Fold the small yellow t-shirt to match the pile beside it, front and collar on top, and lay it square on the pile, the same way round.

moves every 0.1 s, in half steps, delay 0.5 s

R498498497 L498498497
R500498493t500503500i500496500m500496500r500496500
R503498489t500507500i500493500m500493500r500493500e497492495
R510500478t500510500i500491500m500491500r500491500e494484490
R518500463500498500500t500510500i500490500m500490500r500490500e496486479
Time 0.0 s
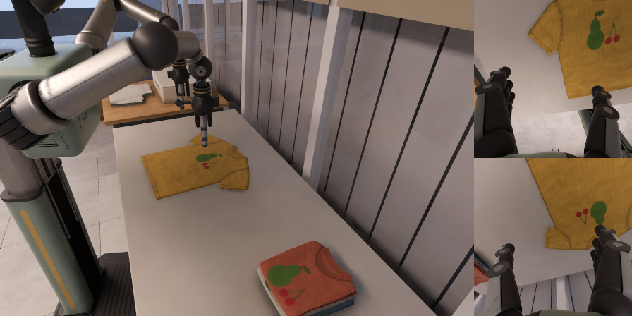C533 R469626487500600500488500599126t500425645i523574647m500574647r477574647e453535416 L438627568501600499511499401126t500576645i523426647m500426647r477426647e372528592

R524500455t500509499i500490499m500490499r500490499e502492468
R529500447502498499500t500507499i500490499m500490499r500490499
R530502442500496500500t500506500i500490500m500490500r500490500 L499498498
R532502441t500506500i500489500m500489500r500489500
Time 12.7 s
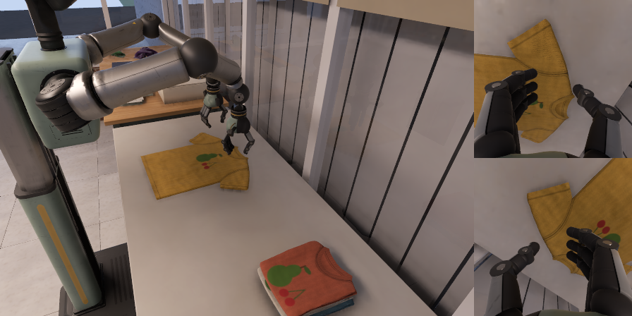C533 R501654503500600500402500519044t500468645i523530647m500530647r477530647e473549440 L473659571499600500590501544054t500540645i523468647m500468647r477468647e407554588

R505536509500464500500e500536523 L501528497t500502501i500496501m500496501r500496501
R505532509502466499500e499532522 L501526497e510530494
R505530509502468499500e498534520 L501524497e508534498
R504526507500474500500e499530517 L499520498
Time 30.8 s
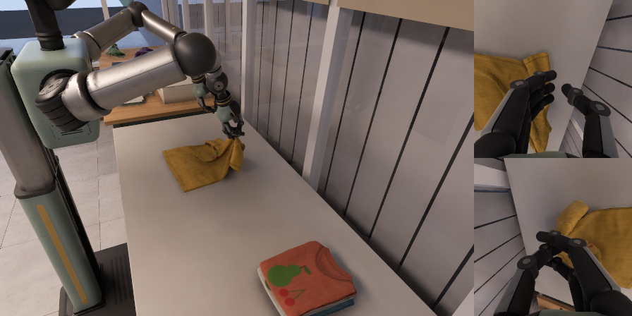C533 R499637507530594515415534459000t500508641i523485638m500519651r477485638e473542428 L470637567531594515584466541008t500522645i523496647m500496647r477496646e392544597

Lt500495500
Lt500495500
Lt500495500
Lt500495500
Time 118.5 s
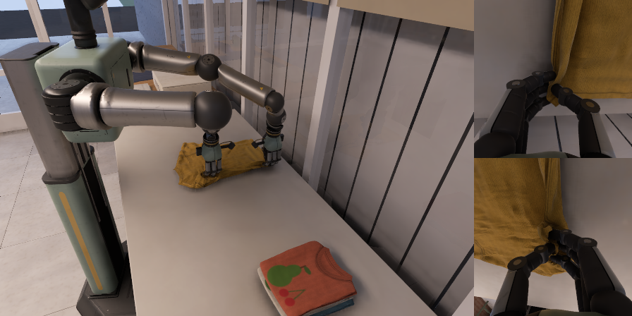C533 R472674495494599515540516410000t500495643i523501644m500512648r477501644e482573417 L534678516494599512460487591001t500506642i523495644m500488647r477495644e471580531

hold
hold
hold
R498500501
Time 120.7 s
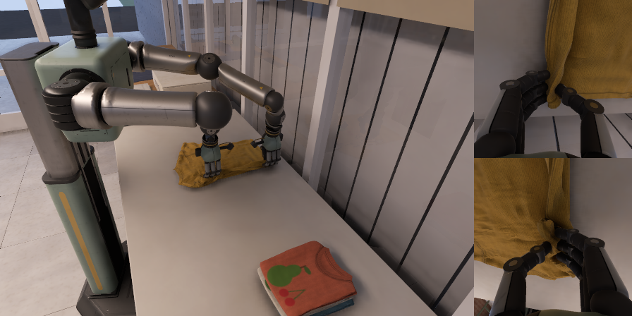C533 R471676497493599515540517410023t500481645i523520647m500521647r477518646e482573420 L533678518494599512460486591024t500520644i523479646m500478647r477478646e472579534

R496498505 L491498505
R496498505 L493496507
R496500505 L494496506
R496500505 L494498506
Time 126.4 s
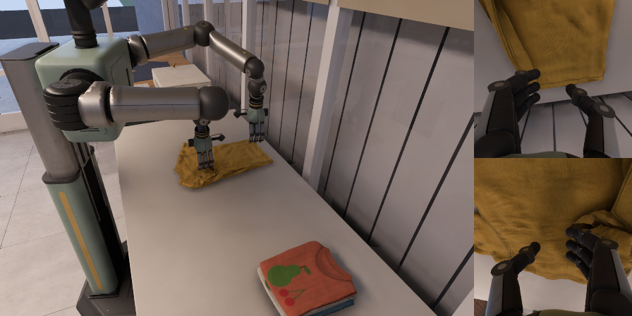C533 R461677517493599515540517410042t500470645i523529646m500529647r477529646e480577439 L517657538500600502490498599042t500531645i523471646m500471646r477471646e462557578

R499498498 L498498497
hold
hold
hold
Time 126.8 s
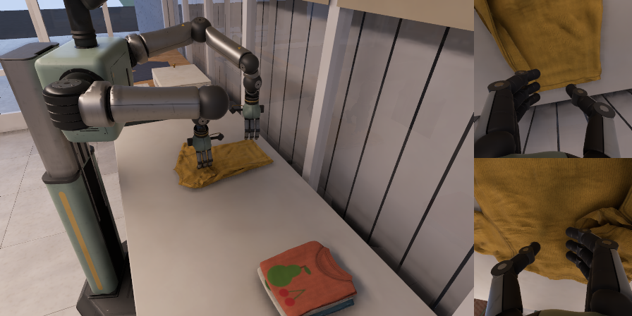C533 R460677518493599515540517410042t500470645i523529646m500529647r477529646e480577441 L515655540501600500494500600042t500531645i523471646m500471646r477471646e459555582

L498498497
L500498496
hold
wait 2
R499490498
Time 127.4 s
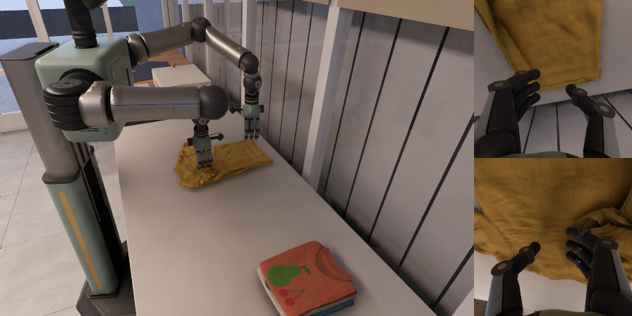C533 R460677518493599515540517410042t500470645i523529646m500529647r477529646e480577441 L515655540501600500494500600042t500531645i523471646m500471646r477471646e459555582

R499480498499502498500
R497466499495502496500
R497456499492500498500
R498460497492500498500
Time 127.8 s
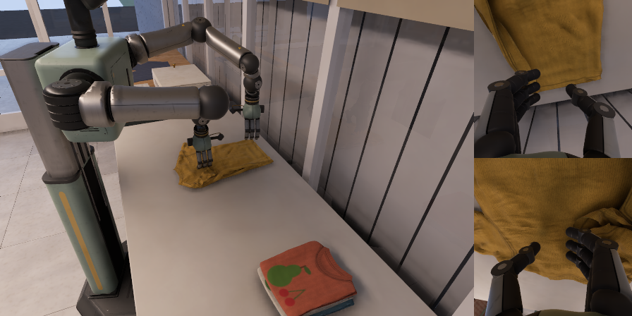C533 R460677518493599515540517410042t500470645i523529646m500529647r477529646e480577441 L515655539501600500494500600042t500531645i523471646m500471646r477471646e460555582

R497470495493500497500
R498480485493500497500
R499484475
R499484468496500498500
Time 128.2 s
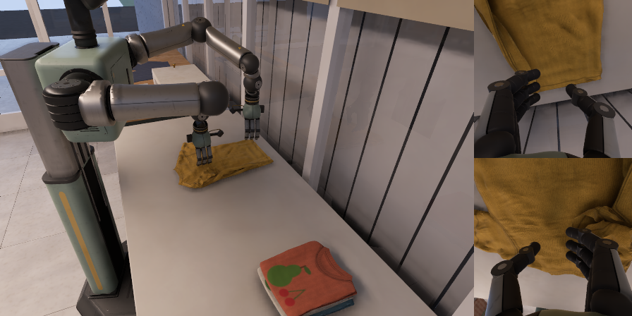C533 R460671518495599512540513409042t500470645i523529646m500529647r477529646e480573443 L515655539501600500494500600042t500531645i523471646m500471646r477471646e460555582

R500486458496500498500
R499488449496500498500e505478469
R500490439494500499500e504462465
R500492432494500499500e502462461
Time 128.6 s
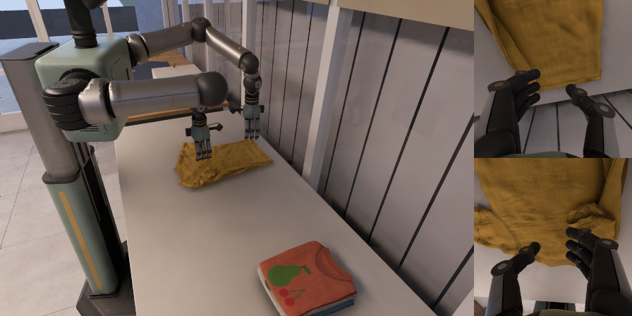C533 R460666515497600508540508409042t500470645i523529646m500529647r477529646e479569443 L515655539501600500494500600042t500531645i523471646m500471646r477471646e460555582

R502494426496500498500
R501496425496500498500
R500496427496500498500
R500498446
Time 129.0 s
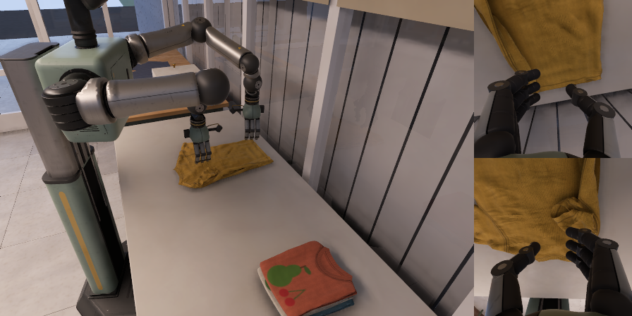C533 R461663503499600504540504408042t500470645i523529646m500529647r477529646e480563437 L515655539501600500494500600042t500531645i523471646m500471646r477471646e460555582

R500498465497500499500
R500498484
hold
hold
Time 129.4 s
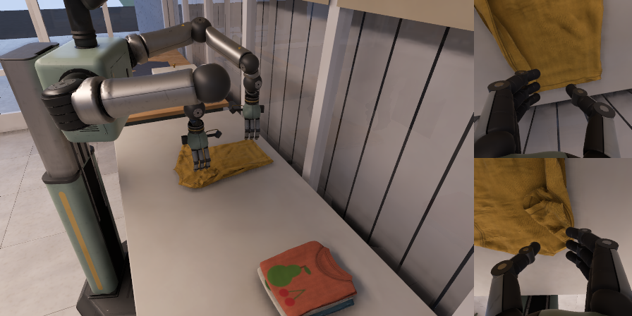C533 R461663489500600502540501408042t500470645i523529646m500529647r477529646e481559425 L515655539501600500494500600042t500531645i523471646m500471646r477471646e459555582

hold
R497502499501500502500
R497506499
R497510499504500502500
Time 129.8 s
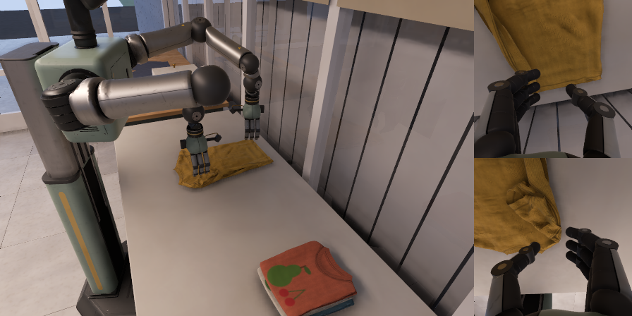C533 R461663484500600500540500408042t500470645i523529646m500529647r477529646e481559421 L515655539501600500493500600042t500531645i523471646m500471646r477471646e459555582

R497516502506500501500
R497522502508500502500
R495526503509500504500
R497528502512500504500
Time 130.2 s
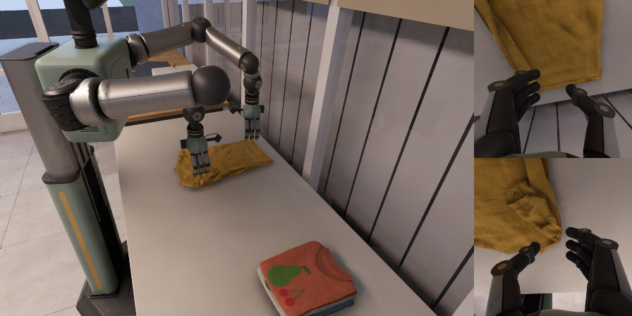C533 R461663484500600501540501408042t500470645i523529646m500529647r477529646e481559421 L515655539501600500493500600042t500531645i523471646m500471646r477471646e459555582

R496528505513498506500
R498524504512498504500
R497522502510500505500
R497520502
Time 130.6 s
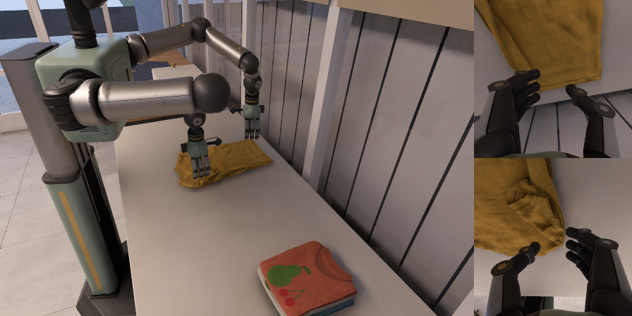C533 R461668485497600506539507408042t500470645i523529646m500529647r477529646e482564418 L515655539501600500494500600042t500531645i523471646m500471646r477471646e459555582

R495518503503500501500
R496514505
R496512505
R495508503
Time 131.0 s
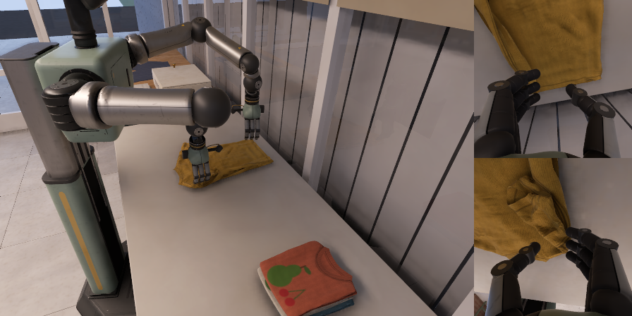C533 R461674487493599515540516410042t500470645i523529646m500529647r477529646e481570412 L515655539501600500494500600042t500531645i523471646m500471646r477471646e459555582

R496502505
R497500507
R495500508
R492498510
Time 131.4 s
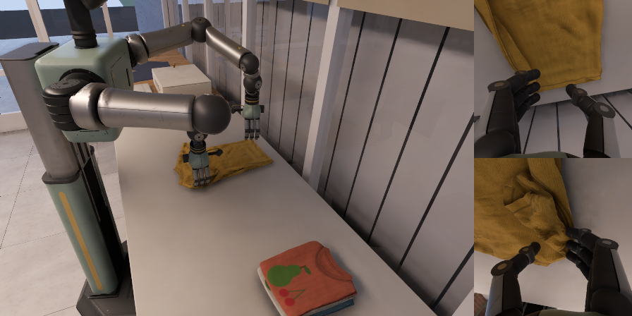C533 R460677488493598516540517410042t500470645i523529646m500529647r477529646e481573412 L515655539501600500493500600042t500531645i523471646m500471646r477471646e459555582

R491498512
R491498512
R489500513
R489500516
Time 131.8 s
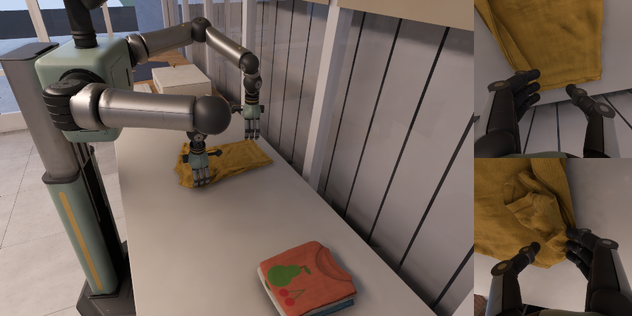C533 R459678489493598516540517410042t500470645i523529646m500529647r477529646e482574414 L515655539501600500494500600042t500531645i523471646m500471646r477471646e459555582

R489498516
R489498516
R491500515
R492500514
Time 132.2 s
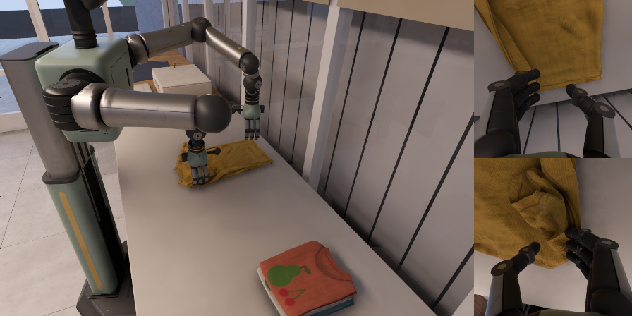C533 R458678492493598516540517410042t500470645i523529646m500529647r477529646e482575417 L515655539501600500494500600042t500531645i523471646m500471646r477471646e459555582

R493498511
R493498507
R495498503
hold
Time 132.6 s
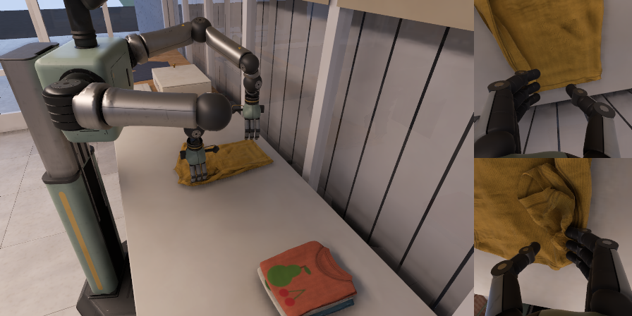C533 R456678496493598516540517410042t500470645i523529646m500529647r477529646e482575422 L515655539501600500494500600042t500531645i523471646m500471646r477471646e459555582

hold
hold
R497496499t500501500i500499500m500499500r500499500 L497498502500502500500t500499500i500501500m500501500r500501500
R497494499 L493496504500504500500t500497499
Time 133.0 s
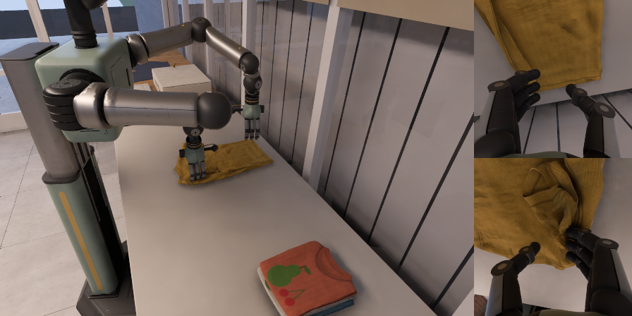C533 R455678498493598516540517410042t500470645i523529646m500529647r477529646e482576424 L515655539501600500494500600042t500531645i523471646m500471646r477471646e460555582

R499488498499502498500 L487494510500506500500t500499500
R498484497 L484494517500510500500
R498478497497502499500 L481492526500514500500
R501474497497502499500 L477492531500518500500
R501470497497504499500 L473490536500522500500
R500468496497506499500e497474507 L467490539500526500500
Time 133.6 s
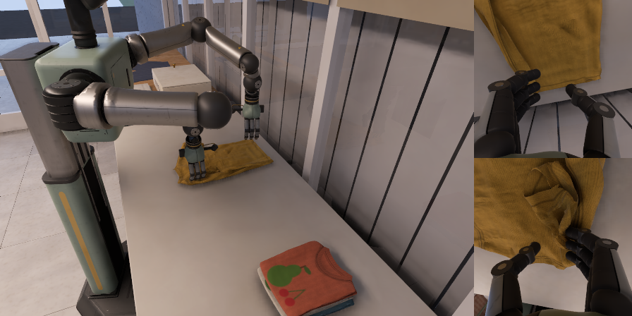C533 R455677498493598516539517410041t500470645i523528646m500528647r477529646e482575424 L514655540500600500496500600040t500529645i523472646m500471646r477472646e459555583

R504466495494516499500 L462488542500528500500
R510466496494528499500 L461490543501530502500e469486533
R520466497494532499500 L461490540500530500500e469484530
R530468496493532500500 L459492537500530500500
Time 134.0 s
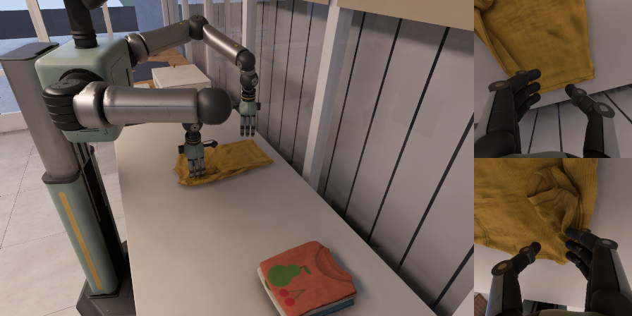C533 R455673498494599514538515409040t500470645i523528646m500528647r477528646e482571424 L510654546500600500507500600040t500530645i523472646m500472646r477472646e454553590

R537470496494532501500 L460492531500530500500
R543470497496534500500 L460492527501530502500
R547472497493534500500 L460494520501528502500
R548474499493532500500e496472512 L462496514500528500500
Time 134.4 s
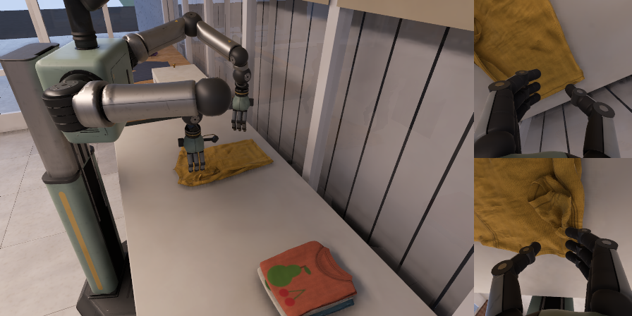C533 R457665497497599511524512404040t500470645i523528646m500528647r477528646e482565425 L503652556500600500529500596040t500530645i523472646m500472646r477472646e446551598

R549474500494532499500e492456517 L461496510500530500500
R548476501494532499500 L462496502500530500500
R545482501493532500500 L461496498500530500500
R543486502494532499500e495484519 L461498493500530500500
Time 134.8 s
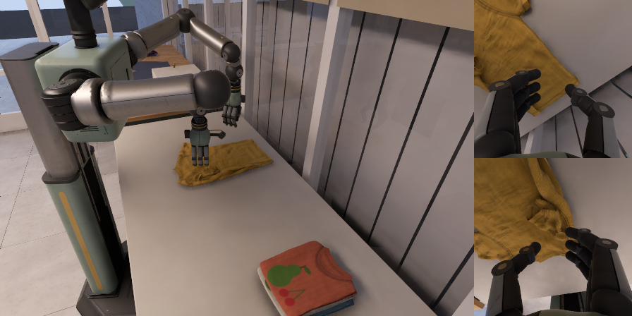C533 R466659497498600507499507400040t500470645i523528646m500528647r477528646e481561425 L495651563500600500550500587040t500530645i523472646m500472646r477472646e438550605

R540488504497532499500e494478520 L463500492500530500500
R536488506499534498500e495484515 L463498492500530500500
R533488508500534500500 L460498492500530500500
R534490510500534500500 L458500493500530500500
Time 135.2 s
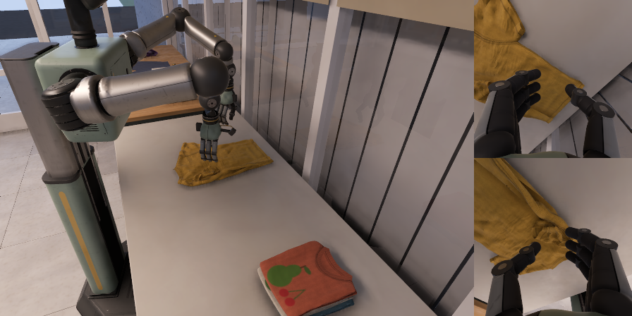C533 R477654497500600502474502403040t500470645i523528646m500528647r477528646e480555428 L486650565500600500568500573040t500530645i523472646m500472646r477472646e432550609

R533490512500534500500 L460502492500530500500
R533492515500534500500 L460502492500530500500
R532492518500534500500e496496528 L459502490500530500500e487498506
R531492521501534497500e491488536 L457502491500530500500
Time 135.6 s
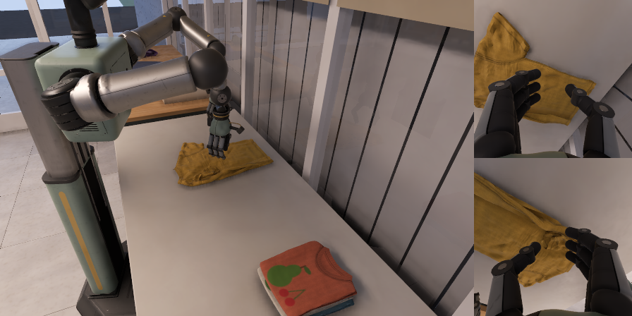C533 R486652499500600500451500413040t500470645i523528646m500528647r477528646e479551431 L478650565500600500583500556040t500530645i523472646m500472646r477472646e428550612

R531490523501534497500e491492536 L457502491500530500500
R529492524500534500500e494508536 L457504491500528500500
R529494524500534500500 L456504489500528500500
R530496526500534500500 L456506489500530500500
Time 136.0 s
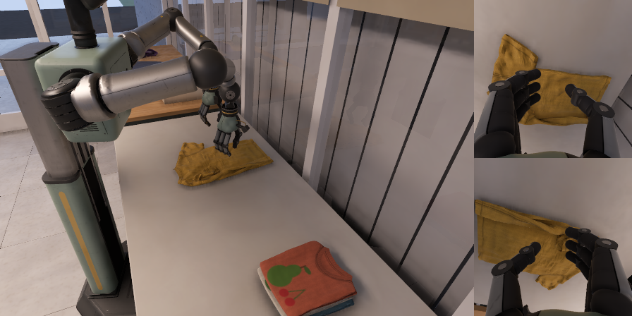C533 R494650502499600500430499429040t500470645i523528646m500528647r477528646e479552435 L470651563500600500594500535040t500530645i523472646m500472646r477472646e424550614

R528494527500532500500 L458506488500528500500
R524496528501530497500e488506545 L460506489500526500500
R520498525501526497500e485500544 L463504490501524502500
R517496520502522499500e486502539 L469504491500520500500
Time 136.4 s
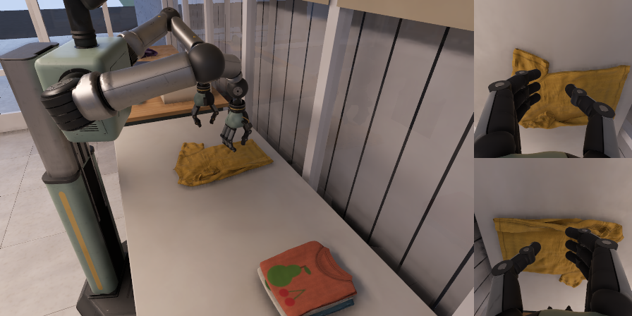C533 R501649508500600499414499449040t500470645i523528646m500528647r477528646e477552443 L461652562501600500599499514040t500530645i523472646m500472646r477472646e420552617

R514496515500518500500e489510532 L476504491500516500500e493518507
R510498513500514500500 L481502493500512500500e494522509
R507500507500510500500 L487502494500508500500e495524508
L492500498e496524505
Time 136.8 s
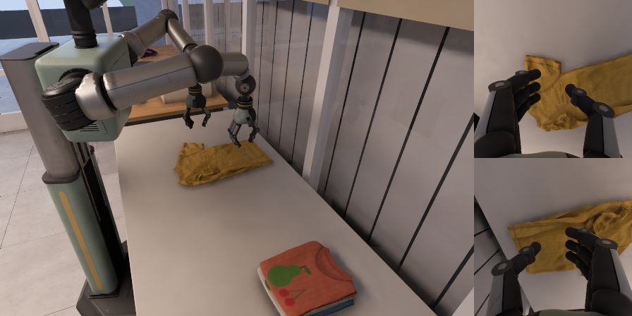C533 R508648515500600499404500473040t500470645i523528646m500528647r477528646e475553452 L451654560500600500600500490040t500530645i523472646m500472646r477472646e418553618

R499498498502502499500 Le496518505
hold
hold
hold
